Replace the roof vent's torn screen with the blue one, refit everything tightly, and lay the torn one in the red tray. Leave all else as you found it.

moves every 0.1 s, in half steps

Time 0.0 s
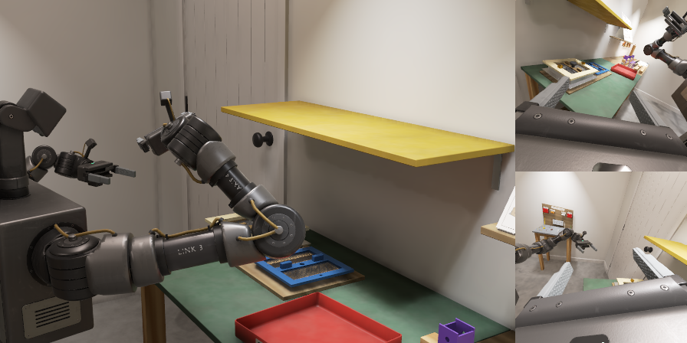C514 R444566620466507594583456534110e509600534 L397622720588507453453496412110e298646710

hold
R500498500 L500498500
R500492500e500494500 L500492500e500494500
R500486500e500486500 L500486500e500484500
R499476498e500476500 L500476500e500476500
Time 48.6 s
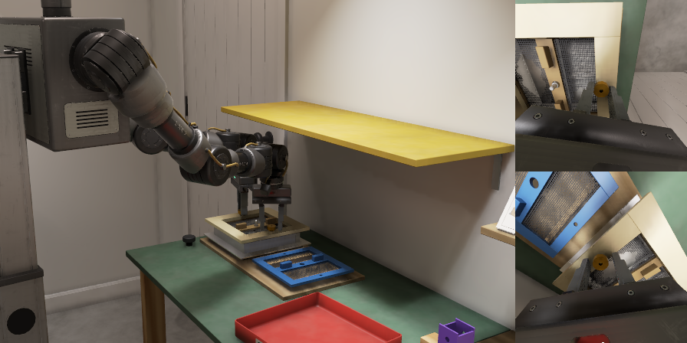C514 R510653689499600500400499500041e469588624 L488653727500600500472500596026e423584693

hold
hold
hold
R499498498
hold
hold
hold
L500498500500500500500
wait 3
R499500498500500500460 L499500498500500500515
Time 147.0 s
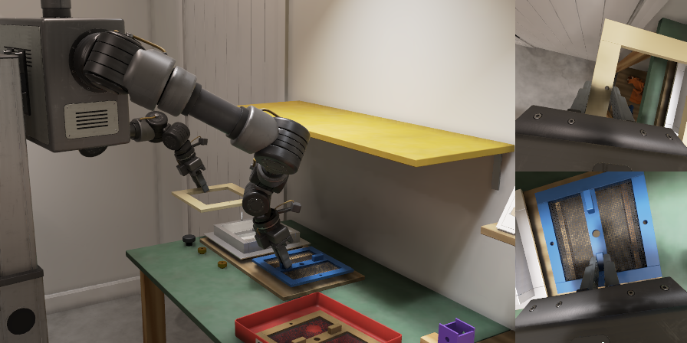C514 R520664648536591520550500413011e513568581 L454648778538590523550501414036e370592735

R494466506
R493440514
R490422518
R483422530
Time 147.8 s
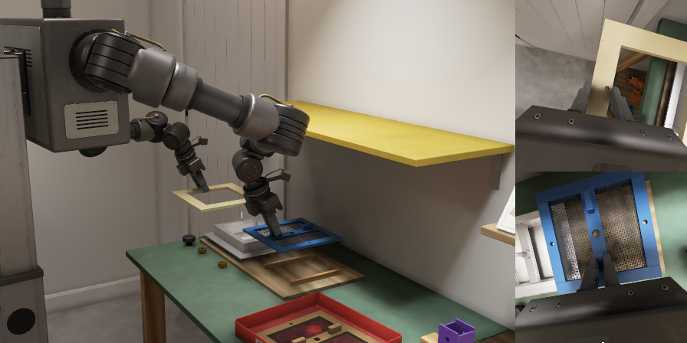C514 R513645659536591520550500414011e513562595 L454647778538590523550501414036e370592735

R437496606
R437498606e444500609
R439498605
R442498599
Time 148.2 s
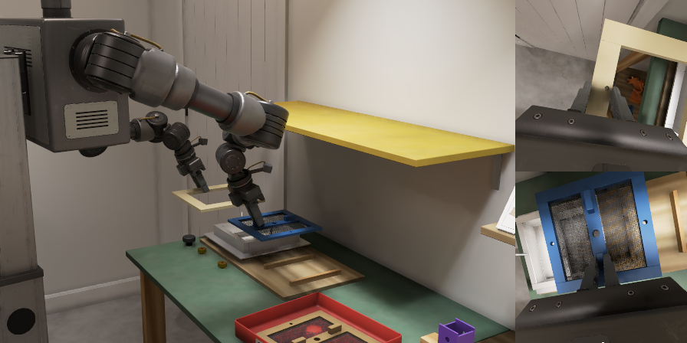C514 R500645682536591520550499413011e502562616 L454648778538590523550501414036e370592735

R447498588
R456500573
R467502557
R475504542
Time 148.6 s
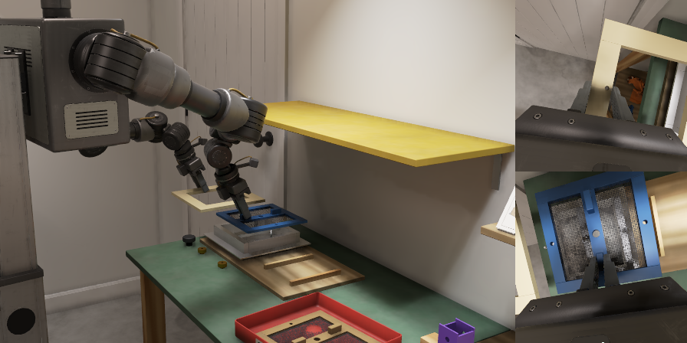C514 R491645697536591520550499413011e491562629 L454648778538590523550501414036e370592735

R479504535
R485504524
hold
R498500504
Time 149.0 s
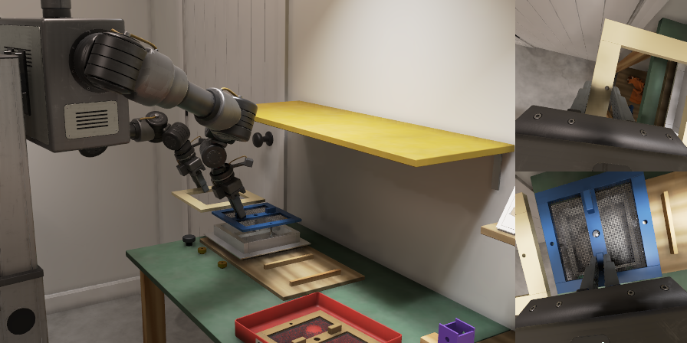C514 R488646702536591520550499414011e486562634 L454648778538590523550501414036e370592735

R500498500502500499500
hold
hold
hold
hold
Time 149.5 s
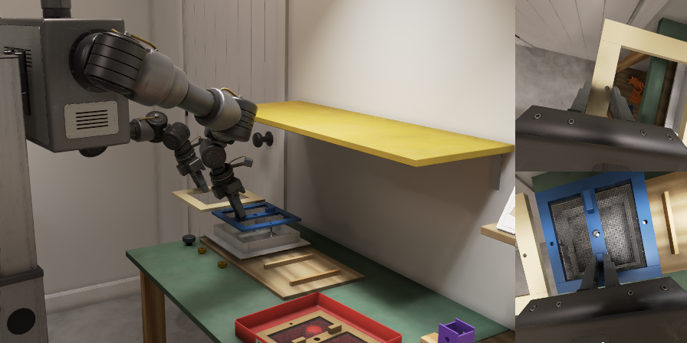C514 R488646702536591521550500414011e486562634 L454648778538590523550501414036e370592735

R502500499
R502502499
R502504499499498498500
R500508500
R499510498
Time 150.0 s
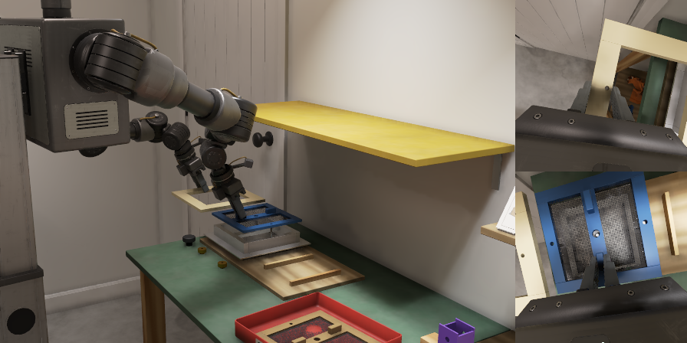C514 R488647702536591520551499414011e485562634 L454648778538590523550501414036e370592735

R499512498
R501512497
R500512500
R500512500
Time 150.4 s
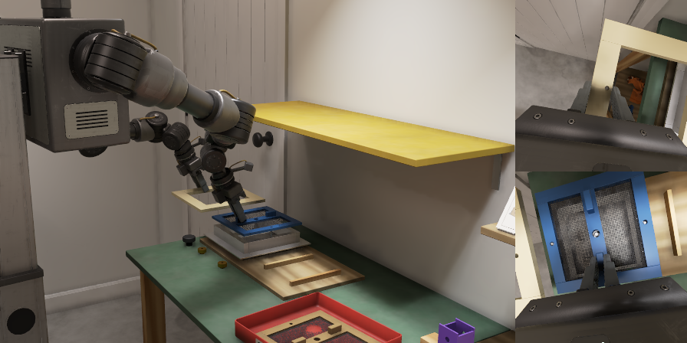C514 R489650702536591520551499414011e485564634 L454648778538590523550501414036e370592735

R497510499
R499510498
R500510500
R500512500
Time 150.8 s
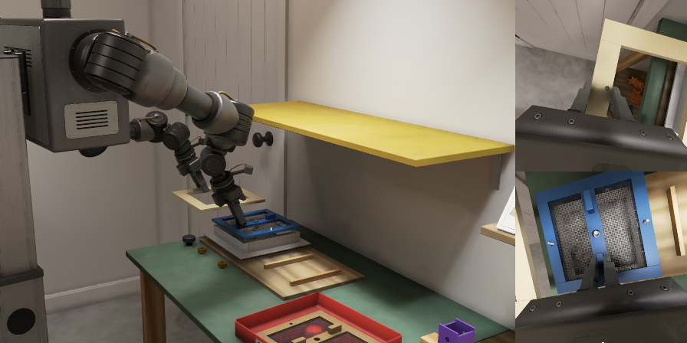C514 R489652702536591520551499414011e484565634 L454648778538590523550501414036e370592735

R499512498
R499512498
R500510500
R500508500
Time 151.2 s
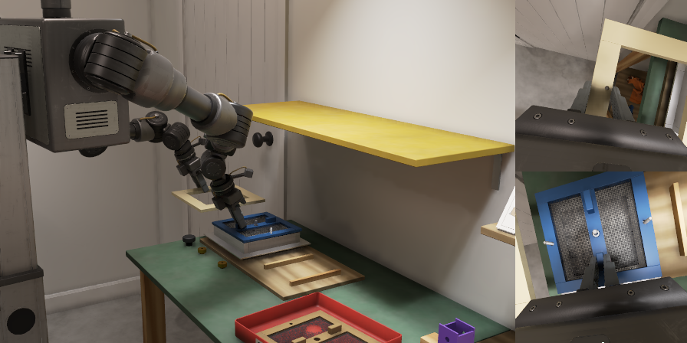C514 R489654702536591520551499414011e483566634 L454648778538590523550501414036e370592735

hold
hold
hold
R499502498500500500533
hold
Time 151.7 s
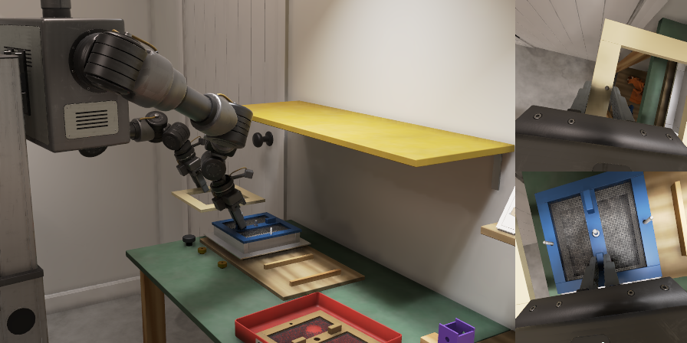C514 R488655702536591521551500414011e483566633 L454648778538590523550501414036e370592735

hold
hold
R500500500
hold
R500496500
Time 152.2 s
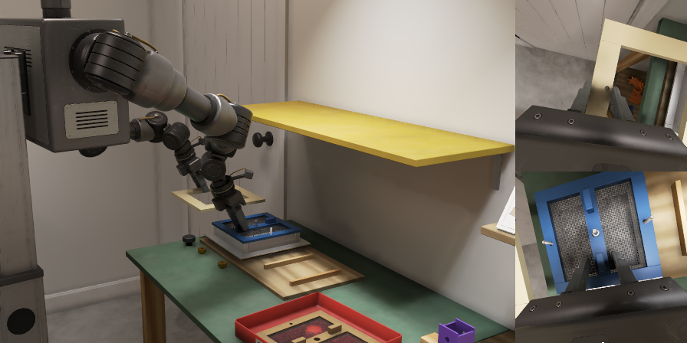C514 R488655702536591521551499414044e483566633 L454648778538590523550501414036e370592735

R500486500
R500478500
R502472499
R498470494500496500500 L507498488
